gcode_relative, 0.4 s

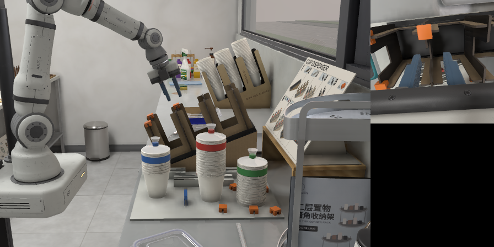R 489 265 275, 35 13 -93, 93 3 35, 33. Camera 602 -1214 573, -5 96 -26, 100 5 -1

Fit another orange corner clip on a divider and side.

G91 G1 X30.4 Y-86.3 Z19.4 A1.7 B4.1 C-1.8 S33.2
